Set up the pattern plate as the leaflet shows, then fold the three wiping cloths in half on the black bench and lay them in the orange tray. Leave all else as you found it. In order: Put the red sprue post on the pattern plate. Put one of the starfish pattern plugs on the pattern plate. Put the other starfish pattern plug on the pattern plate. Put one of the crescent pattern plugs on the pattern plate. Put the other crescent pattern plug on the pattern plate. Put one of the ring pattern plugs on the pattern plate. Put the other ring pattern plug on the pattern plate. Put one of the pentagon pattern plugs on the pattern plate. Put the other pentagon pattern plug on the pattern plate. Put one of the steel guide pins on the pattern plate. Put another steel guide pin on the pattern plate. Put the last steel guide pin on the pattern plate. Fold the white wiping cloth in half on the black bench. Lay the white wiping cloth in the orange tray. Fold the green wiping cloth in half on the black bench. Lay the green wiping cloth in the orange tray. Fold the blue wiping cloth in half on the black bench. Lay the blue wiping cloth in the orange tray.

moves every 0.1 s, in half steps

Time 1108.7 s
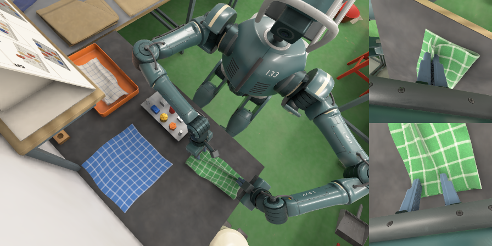C568 R553696293526594478436500423034e491632362 L590691266493588546440534428002e664625263

L497514496500500500500
L495512493495500504500
L496510495495500504500
L497506496496500503500
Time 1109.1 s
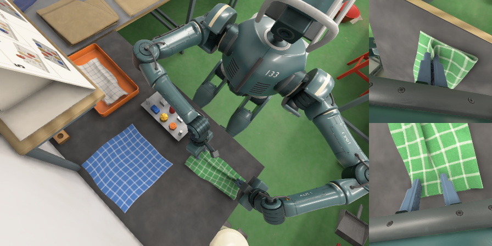C568 R553696293526594478436500423034e491632362 L589694266492589545439532427002e663626263

hold
L500502500
hold
hold
L500496500
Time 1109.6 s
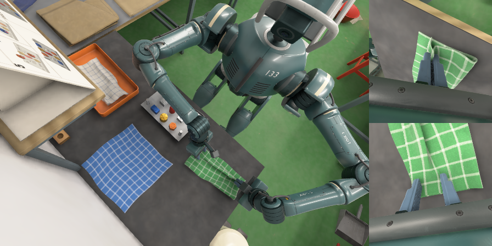C568 R553696293526594478436500423034e491632362 L589695265492589545439531427002e664626263

L499492497
L499484497497500501500
L498478499496500503500e509486505
L498474499495500504500e509486505
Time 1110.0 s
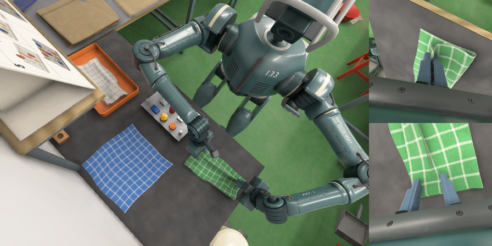C568 R553696293526594478436500423034e491633362 L589691265491590543439529426002e665625263

L497476496e509488505
L499482497497500501500
L498490499
hold
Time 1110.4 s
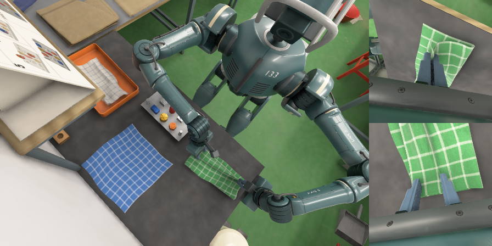C568 R553696293526594478436500423034e491633362 L589687265489591541438526426002e665623264

L501498498
hold
hold
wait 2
L500500500499500502540
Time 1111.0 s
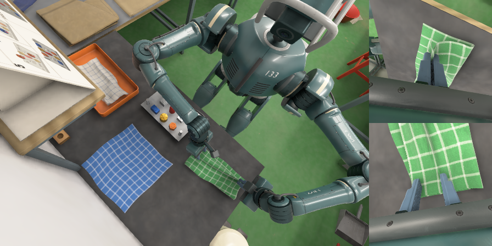C568 R553696293526594478436500423034e491633362 L589687265489591541438526426003e666623264

L500500500499500502540
L500500500500500500536
hold
hold
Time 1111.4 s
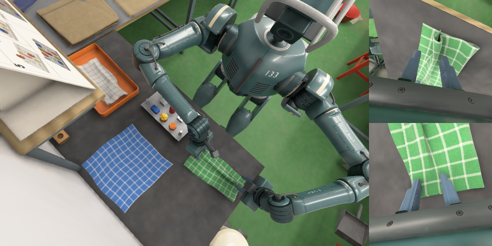C568 R553696293526594478436500423034e491633362 L589687265489591541438526426039e666623264

hold
hold
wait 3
R501500503 L499500497499500502500
R502494501 L496500495496500503500
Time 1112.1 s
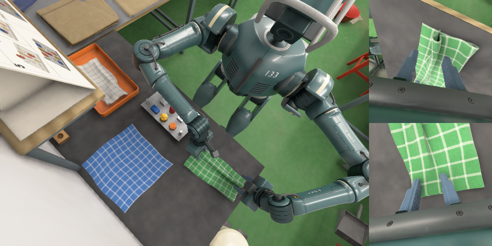C568 R553696293526594478436500423035e491633362 L589687264488591540438525426044e666623264

R502480501 L493500492495500504500
R499468497 L490500488492500507500
R491468486501498498500 L487502482489498508500
R483474476503496499500 L480502478489496508500
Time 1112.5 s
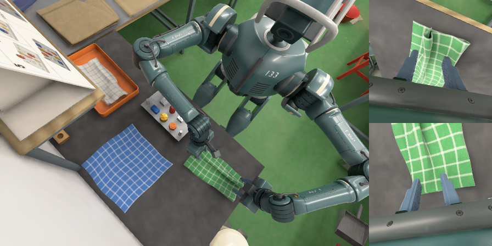C568 R552690291527594479437501423035e491630362 L586687261483592534438517424044e666623264

R474484467504496497500 L475504478489496508500
R470492462502494496500 L477504479489494508500
R470498462501494498500 L477504479491494509500
R474498464503494499509 L478504482492494507500
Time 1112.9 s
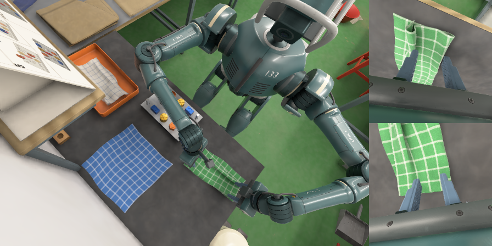C568 R546688283529594482440503420035e493631359 L581688257476593526440507420044e665623264

R480498474 L484502487493496505500
R486500484500498500500 L490502493
R493500492 L497500496497498501500
L498500499
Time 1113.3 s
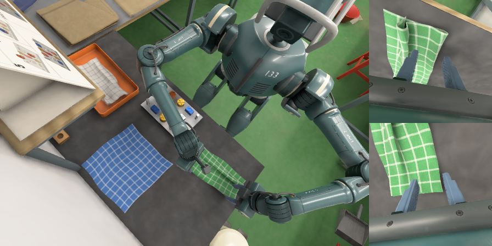C568 R543688280529594483441504419044e495632357 L579688255474594523442504419044e664623264

L500500500
hold
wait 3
R500506500 L500506500
R500514500 L500512500
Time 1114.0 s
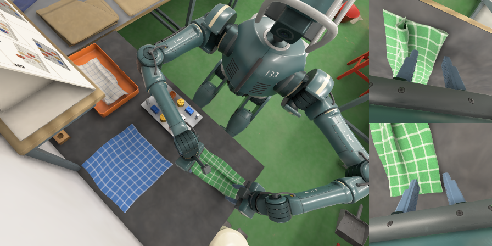C568 R543688280529594483441504419044e495632357 L579689255474594523442504419044e664623264

R500524500 L500522500
R500528500 L500530500
R500526500 L500528500
R500520500 L500520500e498502499
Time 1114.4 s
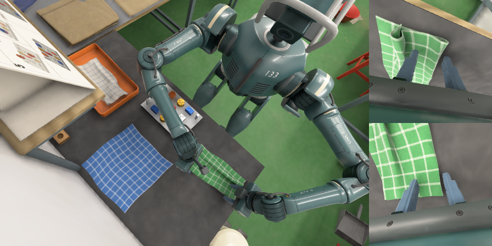C568 R543694280529594483441504419044e495635357 L579695255474594523442504419044e664625263

R500516500 L500514500e494496499
R500512500 L500512500e500502500
R500508500 L501508498e500504500
R500504500 L501504498
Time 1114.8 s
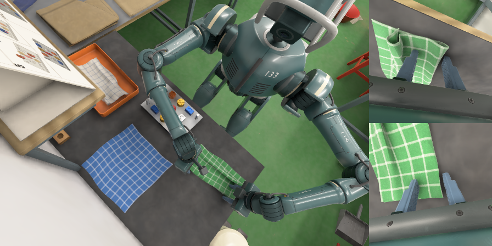C568 R543696280529594483441504419044e495637357 L579697255474594523442504419044e663626263

R500504500
hold
L500502500
hold
R500504500500500500495 L500502500500500500495
R502504501
R503504504 L501502503500500500495
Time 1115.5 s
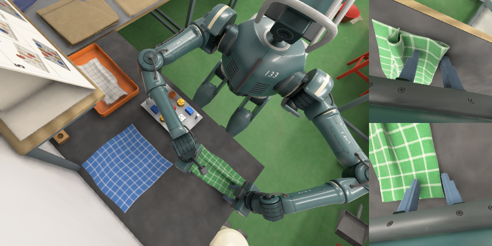C568 R543696280530594483441504419039e495637357 L579697255474594523442504419039e663626263

R503504504500500500495 L503504504
R504504505 L503504504500500500495
R503504504500500500495 L504504505
R503504504 L503504504500500500495
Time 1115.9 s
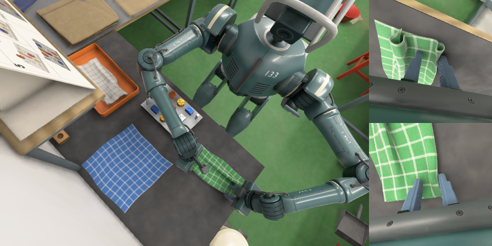C568 R544696281530594483442504419029e495637357 L579697256474594523442504419029e664626263

R503504504500500500495 L504504505
L504504505500500500495
R503504504499500502495e497490501 L504504505
L503504504500502500495
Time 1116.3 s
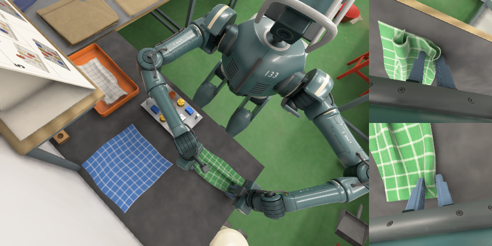C568 R545696282530594483442504419019e494636357 L580697257473594523442503419020e665626263

R503504504500500500495 L503506506
R503504506 L503506504500500500495
R503506504502500501496 L504506505
R503506504502500501500 L504506505500500500497
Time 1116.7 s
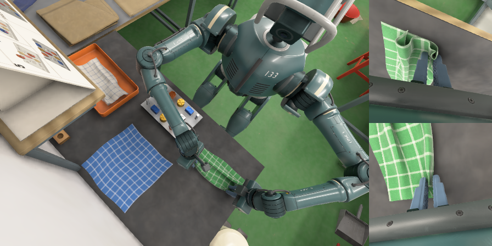C568 R545696283530594483442504419010e494635358 L580697258473594523441503419011e666626264

R503504504500500500497 L505506507
R503504506 L505506507501500498497
R503506504500500500497 L505506507
R503506504 L506508505501500498497
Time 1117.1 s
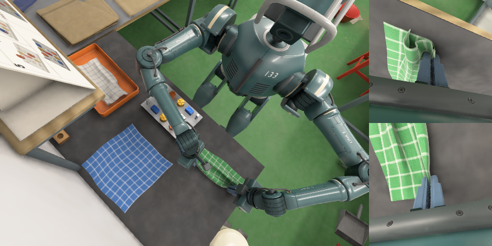C568 R546696283530594482442503419003e494635358 L581697258473594523442503419003e667626264

hold
R502506505
L504508505501502498505
R503506504502500501505
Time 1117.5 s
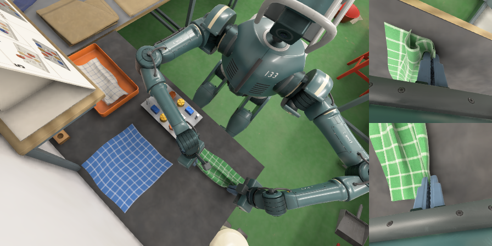C568 R546696283530594482442503419003e493635358 L581697259472593523441502419003e667626264

L504508505502500496500
hold
hold
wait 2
R501500503 L505502503
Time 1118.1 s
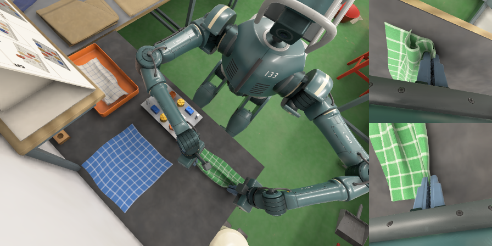C568 R546696283529594482441503419004e494635358 L581697259473594523442503419003e667626264

R501494503 L504496502501500498500
R499482502 L502484501498500499500
R500470500499500502500 L500472500497500501500
R498464499 L499464497
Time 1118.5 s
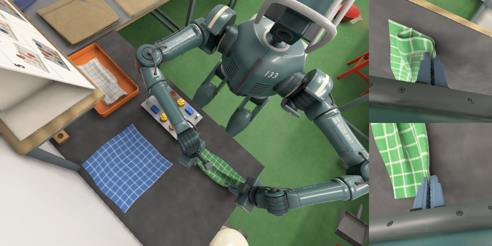C568 R546692284529594482441503419003e493633358 L581693259473594522442502419003e668625265

R498464499497500501500 L497462496499500502500
R497460501497502501500 L496460498497502501500e501480503
R498458504499502502500 L496456500497502501500
R497454505499502502500 L495454502499502502500
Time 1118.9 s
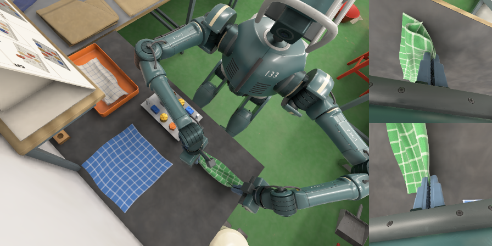C568 R546683284528594481441501419003e493628359 L581684258472594521441500419003e668621265

R496450507499504502500 L495450502500504500500
R497444510499506502500 L492444503500506500500
R498442512500506500500 L490440506500506500500
R497440514500506500500 L492440507500506500500
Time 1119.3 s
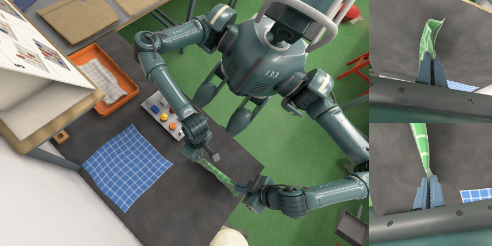C568 R545671286527594479438500422003e492622362 L579672259473594522438500422003e667618266

R495440513500506500500 L490440506500506500500
R497440514500506500500 L490440506500508500500e487472504
R497442514500506500500 L490442506500508500500
R498442512501506498500 L492444507500506500500
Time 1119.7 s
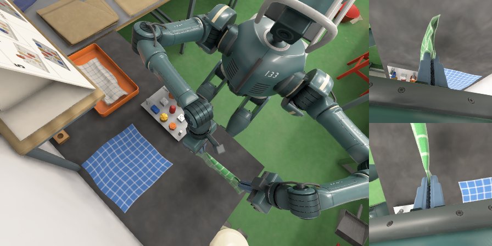C568 R544658289525594478434500425003e491616365 L577659260474594523434500425003e664613266

R498448512500506500500 L493448505500506500500
R498462508500506500500 L494462503500504500500
R497478505 L496478503
R499490502 L500490500500502500500
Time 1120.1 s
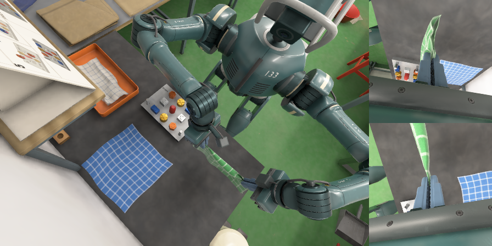C568 R544649291525594477431500427003e492612367 L576650261475594524432500427003e662609267

hold
L500500500
hold
hold
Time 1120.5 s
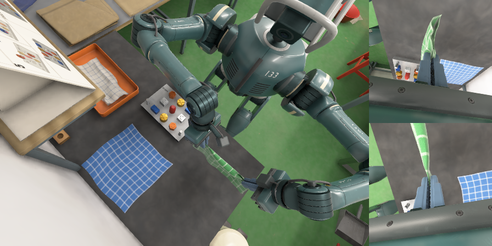C568 R544649291525594477431500427003e492611367 L575649261475594524431500428003e662609267

hold
hold
L501502498
hold
